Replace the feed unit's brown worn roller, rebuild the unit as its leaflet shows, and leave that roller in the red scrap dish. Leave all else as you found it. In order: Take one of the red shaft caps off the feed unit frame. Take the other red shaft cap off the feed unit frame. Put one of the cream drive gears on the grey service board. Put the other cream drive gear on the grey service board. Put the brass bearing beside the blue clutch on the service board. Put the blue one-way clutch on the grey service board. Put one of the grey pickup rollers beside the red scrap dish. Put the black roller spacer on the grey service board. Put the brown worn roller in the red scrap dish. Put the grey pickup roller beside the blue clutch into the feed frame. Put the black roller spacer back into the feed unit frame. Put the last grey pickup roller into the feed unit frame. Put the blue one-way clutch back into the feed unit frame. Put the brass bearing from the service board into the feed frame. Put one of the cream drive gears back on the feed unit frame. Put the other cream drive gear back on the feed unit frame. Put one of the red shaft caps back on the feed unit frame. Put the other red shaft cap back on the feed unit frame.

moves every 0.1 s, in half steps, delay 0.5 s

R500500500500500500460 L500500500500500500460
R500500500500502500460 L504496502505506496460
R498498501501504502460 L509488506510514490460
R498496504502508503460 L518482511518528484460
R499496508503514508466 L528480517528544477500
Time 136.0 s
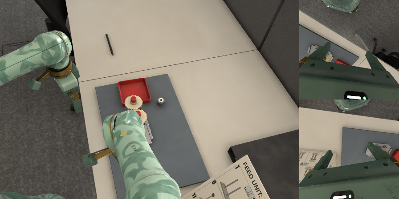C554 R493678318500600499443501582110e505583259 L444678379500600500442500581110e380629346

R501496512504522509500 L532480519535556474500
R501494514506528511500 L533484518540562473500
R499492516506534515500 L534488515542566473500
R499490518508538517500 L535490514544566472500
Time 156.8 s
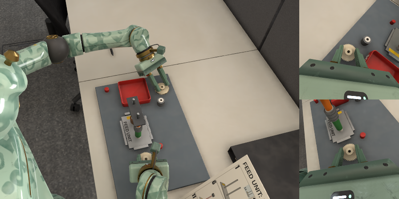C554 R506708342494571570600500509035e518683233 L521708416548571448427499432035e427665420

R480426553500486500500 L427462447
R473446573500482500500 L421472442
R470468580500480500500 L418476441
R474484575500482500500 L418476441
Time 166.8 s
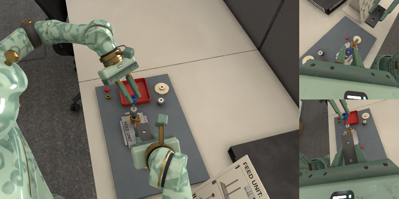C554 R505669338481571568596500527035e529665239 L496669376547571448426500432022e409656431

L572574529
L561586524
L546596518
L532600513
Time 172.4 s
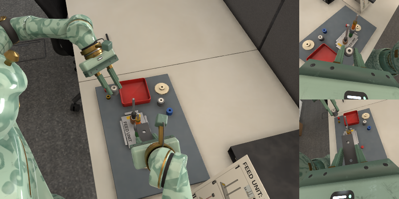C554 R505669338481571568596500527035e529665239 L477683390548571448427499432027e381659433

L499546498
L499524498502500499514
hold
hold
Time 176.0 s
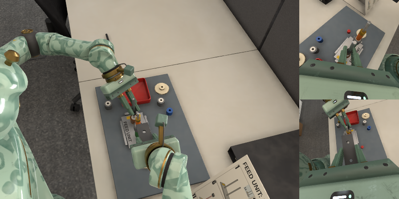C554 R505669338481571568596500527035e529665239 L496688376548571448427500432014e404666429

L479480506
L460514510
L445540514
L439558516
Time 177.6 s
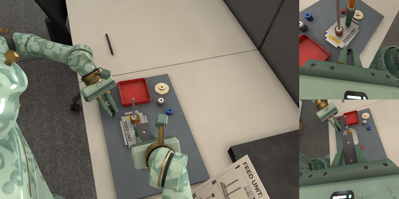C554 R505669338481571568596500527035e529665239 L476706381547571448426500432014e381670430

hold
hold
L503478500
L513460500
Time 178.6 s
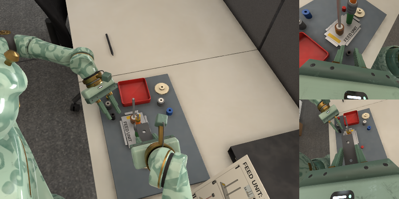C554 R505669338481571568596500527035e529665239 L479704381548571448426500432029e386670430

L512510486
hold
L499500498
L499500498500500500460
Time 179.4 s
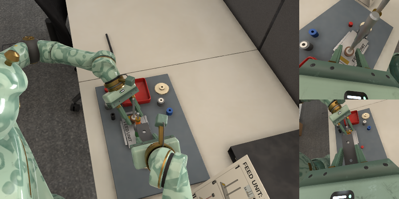C554 R505669338481571568596500527035e529665239 L496705376547571448426499432041e402674427

hold
L500480500
L498460501
L497434500
L499412498
L499400498
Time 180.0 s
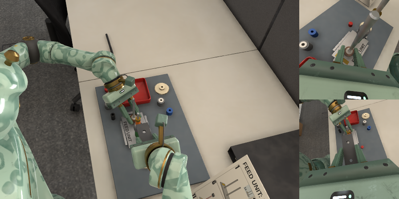C554 R505669338481571568596500527035e529665239 L496705376547571448426499432027e402674427

L499398498
L500402500
L498412501
L498442514500498500500
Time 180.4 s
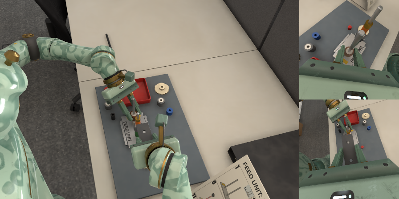C554 R505669338481571568596500527035e529665239 L496694376547571448426499432027e404668429

L497476532502494499500
L497510560500492500500
L497534580500490500500
L496552588500488500500
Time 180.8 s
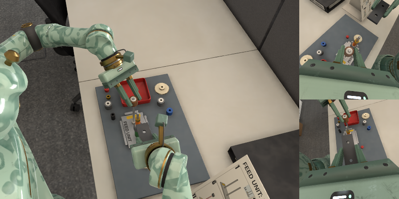C554 R505669338481571568596500527035e529665239 L496673376548571448426499432027e408658431

L497562585502488499500
L495574574500488500500
L496584561501490502500
L498594547503492500500
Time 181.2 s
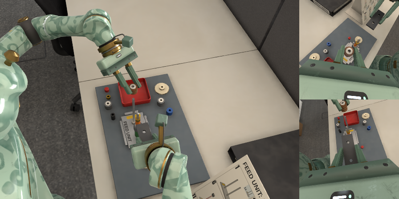C554 R505669338481571568596500527035e529665239 L495670386550571450430499429027e402657432

L500596533
L499586518500498500500
L498570507500498500500
L498544501
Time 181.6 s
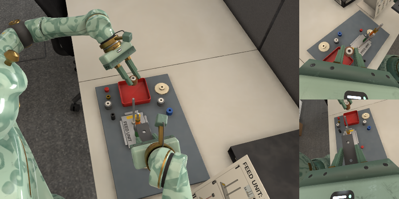C554 R505669338481571568596500527035e529665239 L494685403554571454436499424027e394663432

L500522500500498500514
L500508500500500500500
hold
hold
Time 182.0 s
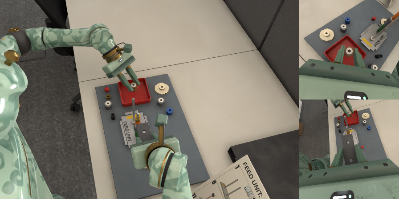C554 R505669338481571568596500527035e529665239 L494704409555571456438499422027e392670430

L499498498
hold
hold
L500484500
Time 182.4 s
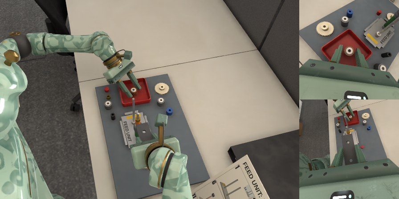C554 R505669338481571568596500527035e529665239 L494709409555571456438500422041e392671429

L502468499500498500500
L515458494500492500500
L532462486500484500500
L549476478500476500500
L559490475500470500500
L562494476499468498500
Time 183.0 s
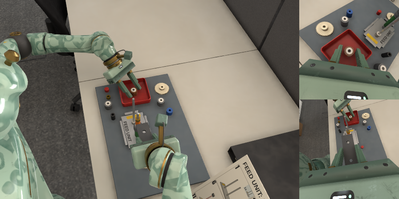C554 R505669338481571568596500527035e529665239 L494707409555571456438500421041e392670430

L558498477499470498500
L542502483500478500500
L526504491500486500500
L511504494
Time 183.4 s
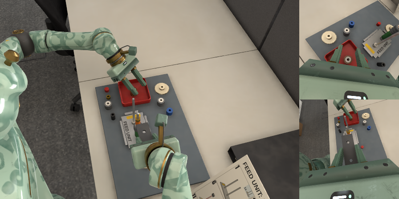C554 R505669338481571568596500527035e529665239 L502701406560571465450499414041e399670429

hold
hold
hold
L512516493
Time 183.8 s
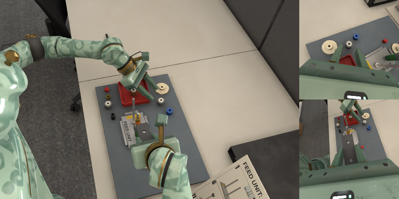C554 R505669338481571568596500527035e529665239 L513701402566571476467499406041e407672426

L526532488
L529538488
L521532492
L511518494
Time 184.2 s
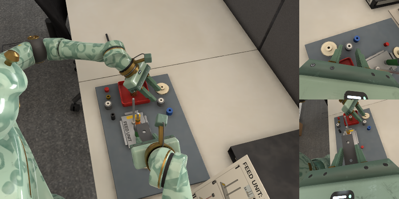C554 R505669338481571568596500527035e529665239 L514702402566571477468499405041e407672426

hold
hold
L500498500502500499460
hold
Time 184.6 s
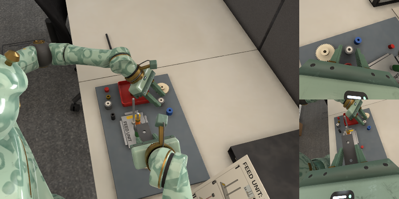C554 R505669338481571568596500527035e529665239 L520709400566571477468499405041e412676423

hold
hold
L497496500
L497482500
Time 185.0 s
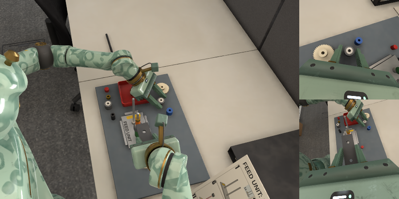C554 R505669338481571568596500527035e529665239 L520710400567571478468500405039e413676422

L499464498
L496436498
L492414496500504500500
L479404488500510500500
L464408479500518500500
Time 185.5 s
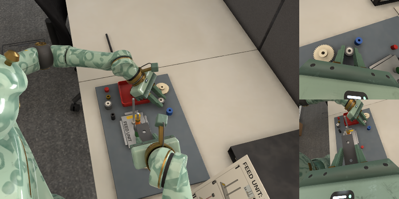C554 R505669338481571568596500527035e529665239 L520709400567571478468500405026e412676423

L446420471501526502500
L435434464500532503500
L430446460498534501500
L427456460500534500500
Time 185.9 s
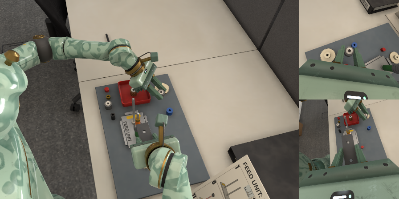C554 R505669338481571568596500527035e529665239 L518692398566571476466500406026e413668426

L428462461500534500500
L432464463498534501500
L447472473498526501500
L466482481500518500500
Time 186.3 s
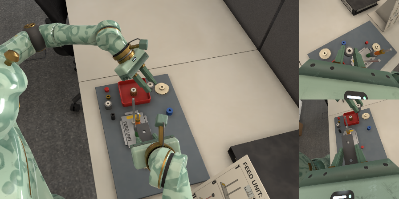C554 R505669338481571568596500527035e529665239 L505677391559571463447500415026e407660430

L483492490
L494498495
hold
hold
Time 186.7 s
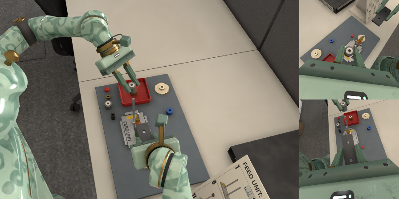C554 R505669338481571568596500527035e529665239 L493670384551571451430500428026e402657432

L510498487
L522498476
L528500471
L525500474500500500500
L514504482
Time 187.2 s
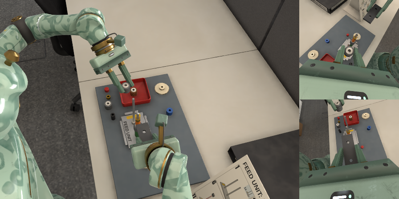C554 R505669338481571568596500527035e529665239 L490669382548571448427500432026e400656433

L504510492
L499516498
L500518500
L499518498
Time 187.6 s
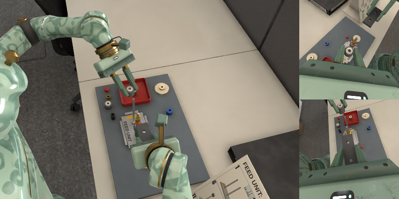C554 R505669338481571568596500527035e529665239 L495669378547571448426500432026e408657431

L499522498
L500534500
L500544500
L499560498
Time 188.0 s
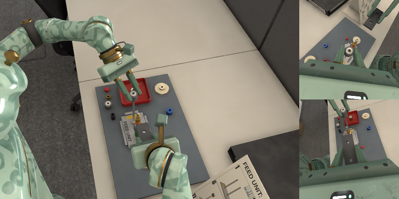C554 R505669338481571568596500527035e529665239 L496671376547571448426500432026e408658431

L500572500
L502576499
L500576500
L500570500
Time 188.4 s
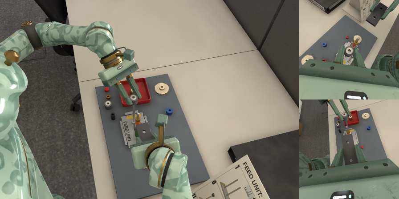C554 R505669338481571568596500527035e529665239 L496678376547571448426499432026e406662430

L502558499
L499538498
L499522498499500498515
hold
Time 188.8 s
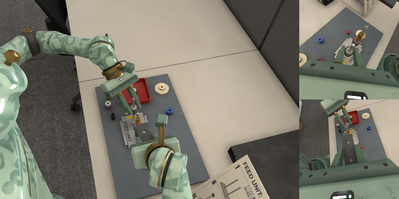C554 R505669338481571568596500527035e529665239 L496693376547571448426500432026e403669428

L500500500
hold
hold
hold
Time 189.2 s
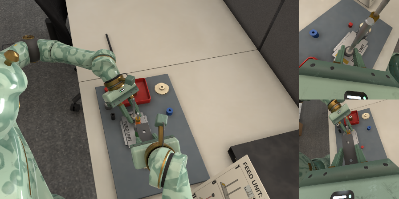C554 R505669338481571568596500527035e529665239 L496705376547571448426500432026e402674427

L490490510
L476482521
L450478533
L429480539500500500488
L415488534
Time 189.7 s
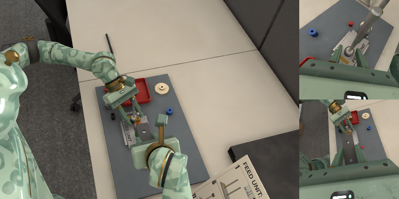C554 R505669338481571568596500527035e529665239 L496705376547571448426500432041e402674427

L414498522
L437506513
L465510506
L486508501
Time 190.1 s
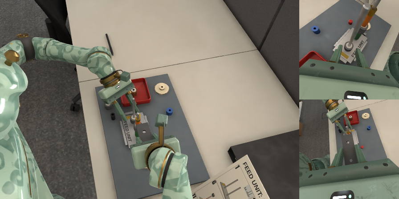C554 R505669338481571568596500527035e529665239 L488702381548571448426500432041e391670430

L494502499501500502500
hold
hold
L510514490
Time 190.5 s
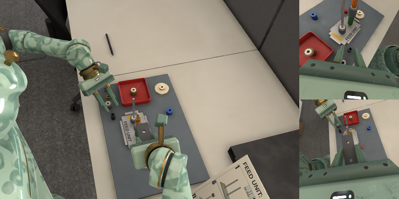C554 R505669338481571568596500527035e529665239 L473701386548571448427500432029e376666430

L520530480
L520536477
L516532481
L507518490
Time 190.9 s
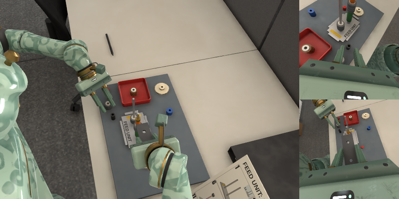C554 R505669338481571568596500527035e529665239 L472702386548571448427500432029e376666430

hold
L499500498
L499500498500500500471
hold
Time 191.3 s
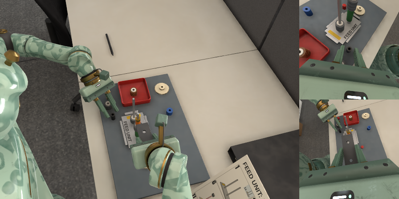C554 R505669338481571568596500527035e529665239 L476709382547571448426500432029e381671429

hold
hold
L500494500
L500480500
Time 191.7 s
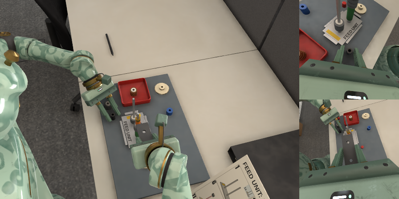C554 R505669338481571568596500527035e529665239 L476710381547571448426500432027e381671429

L500460500
L500430500
L506404501
L517394500
L530396500
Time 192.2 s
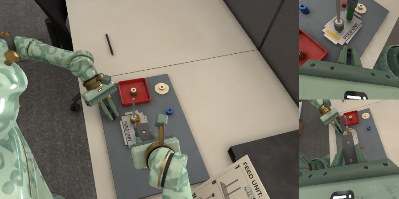C554 R505669338481571568596500527035e529665239 L477709381547571448426500432014e381671429

L543402500
L550410500
L544432499
L532456499
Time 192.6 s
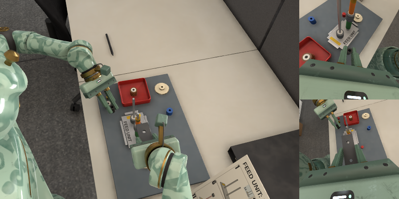C554 R505669338481571568596500527035e529665239 L477696382548571449427500432014e383666431

L516478501
hold
hold
hold
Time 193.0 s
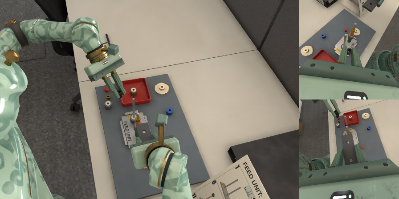C554 R505669338481571568596500527035e529665239 L486674382547571448426499432014e396659433

L510500487
L520500477
L524502472
L521504474
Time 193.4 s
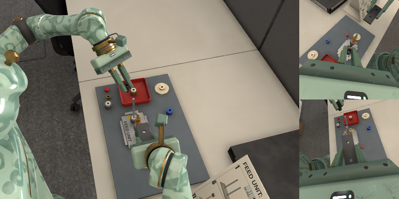C554 R505669338481571568596500527035e529665239 L490668382548571448427500432014e401657432

L514506485
L505510494
L500514497
L499518498
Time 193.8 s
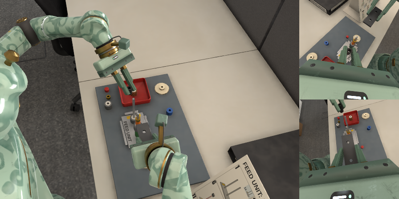C554 R505669338481571568596500527035e529665239 L494669378547571448427499432014e406657431

L497520500
L500526500
L500534500
L499548498
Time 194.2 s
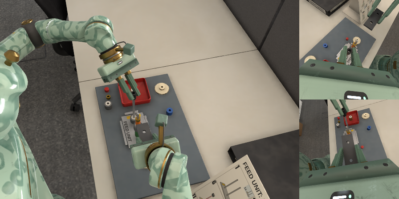C554 R505669338481571568596500527035e529665239 L496671376548571448427500432014e408659430

L499566498
L500576500
L500574500
L499562498
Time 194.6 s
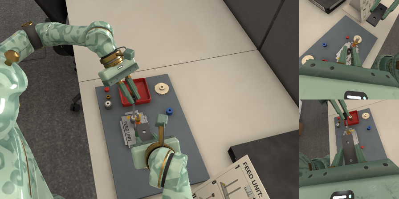C554 R505669338481571568596500527035e529665239 L496677376547571448427500432014e407661430

L499542498
L499522498500500500515
L500508500
hold
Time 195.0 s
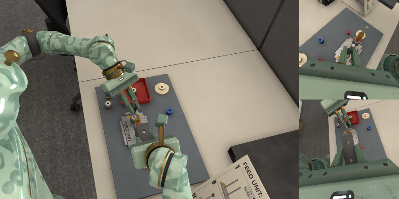C554 R505669338481571568596500527035e529665239 L496693376547571448426499432014e404669428

hold
L499498498
hold
hold
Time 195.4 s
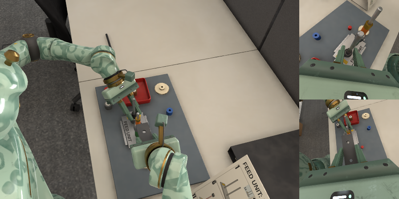C554 R505669338481571568596500527035e529665239 L496699376547571448426500432029e403672428

hold
L490494510
L475492524
L453494541
L436498551500500500512
L425504557
L422510556
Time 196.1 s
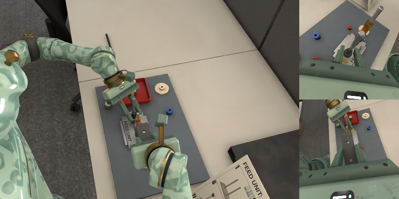C554 R505669338481571568596500527035e529665239 L495699377547571448426499432029e402671428

L424512555
L429512549
L448512534500502500500
L472512519
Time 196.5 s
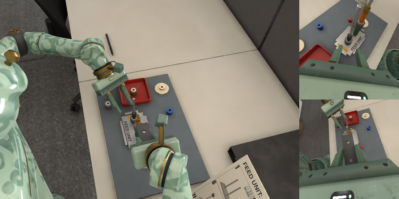C554 R505669338481571568596500527035e529665239 L483699387548571448427500432041e387668431

L489508508
hold
hold
hold
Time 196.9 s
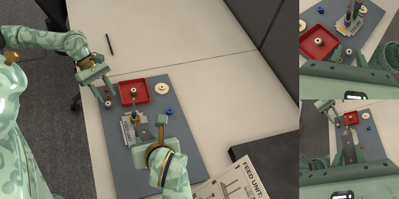C554 R505669338481571568596500527035e529665239 L468701397548571448426500432041e370662430

L509514488
L519528478
L520534477e523518500
L514530482
L507516490
